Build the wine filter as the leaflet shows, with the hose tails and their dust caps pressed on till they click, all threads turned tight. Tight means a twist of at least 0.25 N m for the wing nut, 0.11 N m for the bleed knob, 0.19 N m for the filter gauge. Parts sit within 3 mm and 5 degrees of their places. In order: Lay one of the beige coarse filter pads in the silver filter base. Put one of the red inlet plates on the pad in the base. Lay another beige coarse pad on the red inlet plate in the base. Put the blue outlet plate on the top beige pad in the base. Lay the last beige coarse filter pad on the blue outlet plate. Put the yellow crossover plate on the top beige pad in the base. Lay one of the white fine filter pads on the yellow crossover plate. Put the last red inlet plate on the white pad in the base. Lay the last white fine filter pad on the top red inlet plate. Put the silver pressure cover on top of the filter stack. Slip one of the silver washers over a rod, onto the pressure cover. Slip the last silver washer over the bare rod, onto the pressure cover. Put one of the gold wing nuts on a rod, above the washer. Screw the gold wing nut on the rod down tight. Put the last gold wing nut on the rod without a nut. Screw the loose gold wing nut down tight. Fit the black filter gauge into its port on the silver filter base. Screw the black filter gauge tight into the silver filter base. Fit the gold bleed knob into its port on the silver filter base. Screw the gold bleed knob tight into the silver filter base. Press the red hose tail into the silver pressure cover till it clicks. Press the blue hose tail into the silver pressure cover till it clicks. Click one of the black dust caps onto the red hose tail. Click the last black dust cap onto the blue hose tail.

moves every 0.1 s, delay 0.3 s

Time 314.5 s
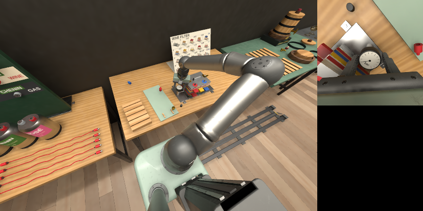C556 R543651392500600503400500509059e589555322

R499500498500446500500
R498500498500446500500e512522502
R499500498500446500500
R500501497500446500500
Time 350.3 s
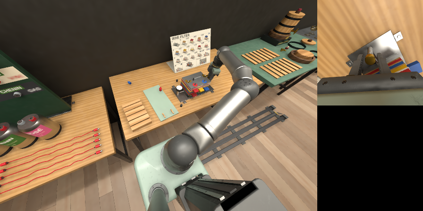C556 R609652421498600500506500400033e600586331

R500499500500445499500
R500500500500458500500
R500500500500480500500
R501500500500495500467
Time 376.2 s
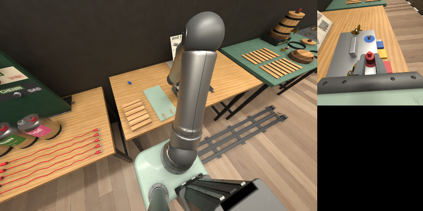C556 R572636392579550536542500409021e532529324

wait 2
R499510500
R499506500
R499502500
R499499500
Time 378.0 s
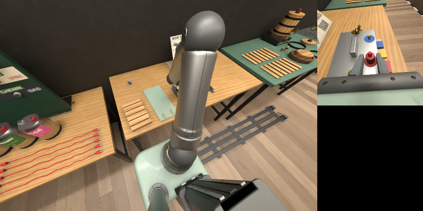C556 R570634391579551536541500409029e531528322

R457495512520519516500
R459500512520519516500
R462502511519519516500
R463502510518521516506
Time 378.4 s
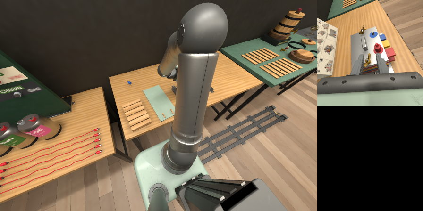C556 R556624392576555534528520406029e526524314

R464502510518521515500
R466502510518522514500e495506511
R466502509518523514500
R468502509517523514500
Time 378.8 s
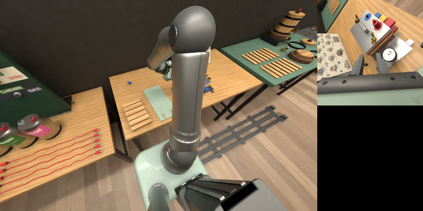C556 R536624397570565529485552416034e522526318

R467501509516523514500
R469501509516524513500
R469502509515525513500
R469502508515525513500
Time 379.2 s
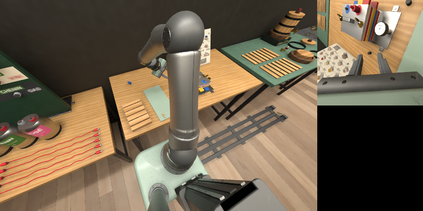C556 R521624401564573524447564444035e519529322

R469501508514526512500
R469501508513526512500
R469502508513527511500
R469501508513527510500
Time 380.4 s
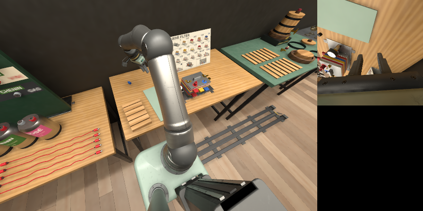C556 R480626412541591509430525567035e502543336

R467506509506530507500
R465512509505531507500
R467516509505531506500
R469523508504531505500
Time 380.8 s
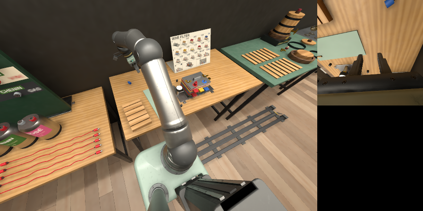C556 R465626415532595503466508594035e494552340

R472530507504531505500
R476536506503531505500
R479540505502530505500
R484539504501525504500
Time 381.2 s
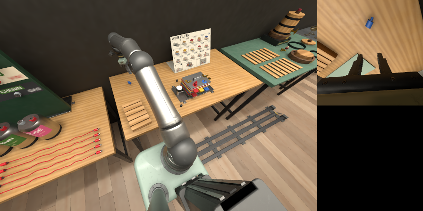C556 R449634419522598496518500598035e485567346

R490532503501516502500
R496521502501508501500
R499509501
hold
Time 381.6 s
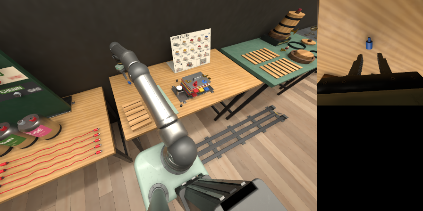C556 R439651421513599491559499581035e481582350

R500500500
hold
R501507499
R502520499499500501500
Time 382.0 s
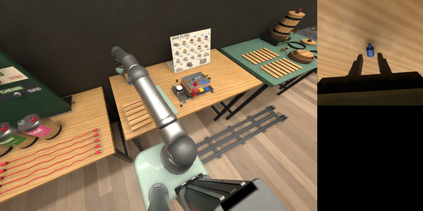C556 R438656422511599491565499576035e480585351

R502525499e505508505
R502520500
R501510499
R500504500
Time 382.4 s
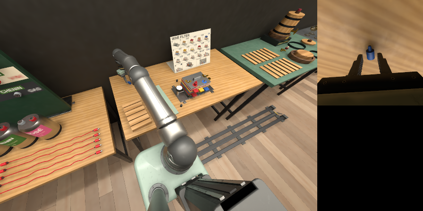C556 R439662421510599490565501576035e480586352

R500501500
hold
hold
R500500500500500500465
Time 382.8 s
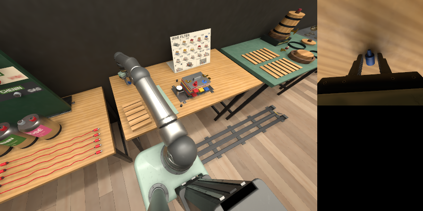C556 R439666421510599491565501576035e481588353

hold
hold
hold
hold
hold
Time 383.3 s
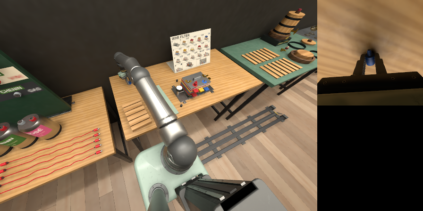C556 R439666421510599491565501576021e481588353

R504479499501500501500
R508457499501499503500
R515446498502498506500
R520449498502498509500
R525450496503497511500
R530454496503497512500
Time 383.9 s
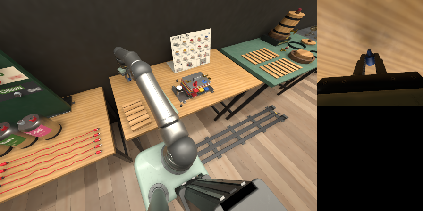C556 R441657421508599492564501577021e484579352

R538462495503497513500
R545472493504496514500
R550483492505496514500e553465480
R552492492505496515500e554474482
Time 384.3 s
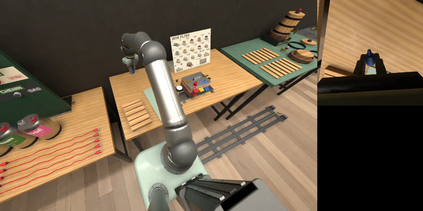C556 R454633420490599497559508580021e499555345

R553497493505496515500e552481482
R553498492506497515500
R553498492507497516500
R554498493507496516500
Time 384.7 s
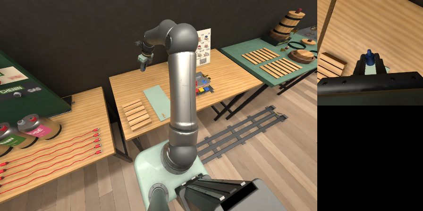C556 R476626416468595503552515584021e522539336

R554498493507496516500
R554498492508496516500
R554497492508496516500e551510487
R554497492508497516500
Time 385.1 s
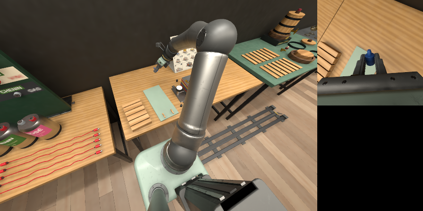C556 R500625413446583511543517588021e544534329

R555497492508497516500
R555497492509497515500
R555497493509498515500
R555496492508499515500e543526488
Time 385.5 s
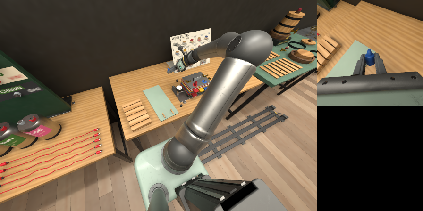C556 R524624410427566517535515592021e565538323

R555497491508499514500e540529488
R556497491508499513500e536531489
R555497492508499512500e533532491
R555498492508499511500e530534493
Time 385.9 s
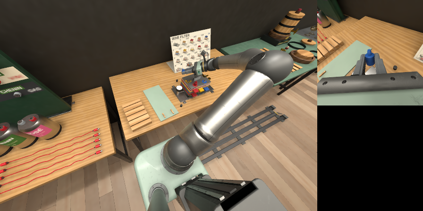C556 R549622406413545522529510595021e585548318

R555502492507499511500
R551507492506500510500
R535515494504500507500
R518520497503500505500
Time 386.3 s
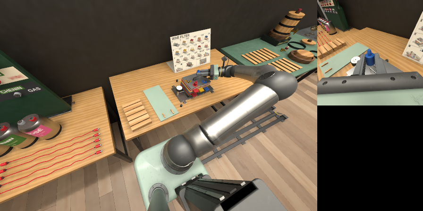C556 R574621403407525525527504596021e600562313

R507520500
R502516500501500501500
R500509500
hold
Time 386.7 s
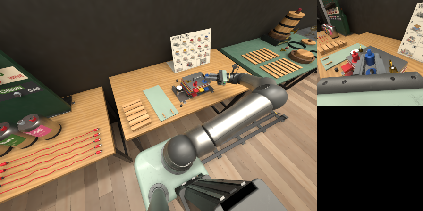C556 R588628401404514526526501596021e608577314

hold
hold
R498503500
R497506501499500499500
R498507501
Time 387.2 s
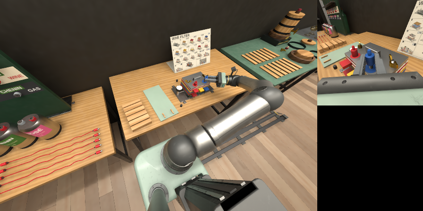C556 R588631401404513526526500596021e609580314

R499506500
R498505500500500500500
hold
hold
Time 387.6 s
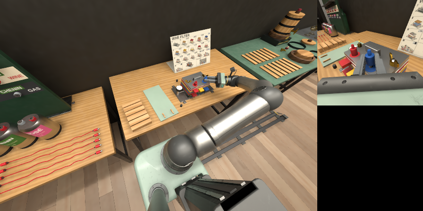C556 R588633401405514526526501596021e608581315

R498504500
R498508500
R498510501
R498511501
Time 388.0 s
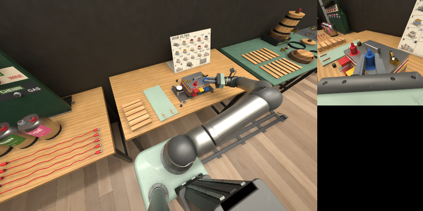C556 R588634401405514526527500596021e609581315

R498515501
R498518500
hold
R498516500
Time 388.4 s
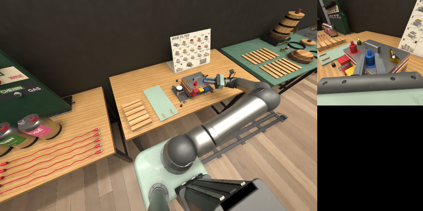C556 R588636401404513526526500596021e609583316

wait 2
R498511500
R498507500
R498502500
R498498500
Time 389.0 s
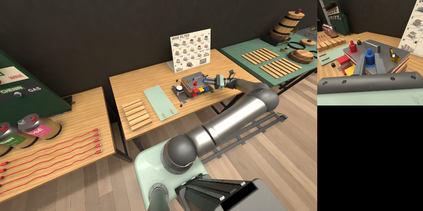C556 R588636402404511526526500596021e610585316

hold
R498499500
hold
hold
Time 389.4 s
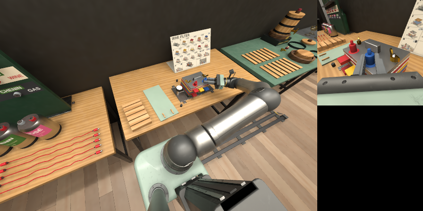C556 R588636401404513526527500596021e609583315

R498496500
R498492500
R498490500
R498491500
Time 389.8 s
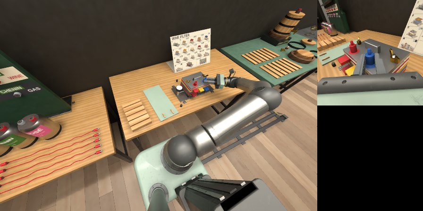C556 R588636401405515526527501596021e609582315

R499495500
hold
hold
hold
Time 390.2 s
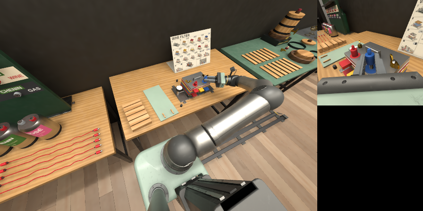C556 R587632401405514526526501596021e608580315

R501503501501500501500
R502506501501500502500
R501507500e504510499
R500506500
R500504500
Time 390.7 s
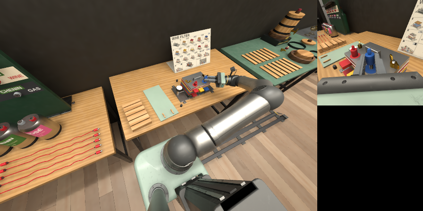C556 R587632401404514526526500596021e608580315

hold
hold
R500504500
R500508500
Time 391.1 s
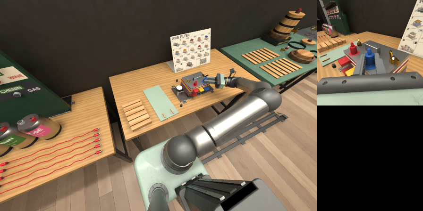C556 R588634401404512526526500596021e609583315

R500510501
R500512501
R500516501
R500519500
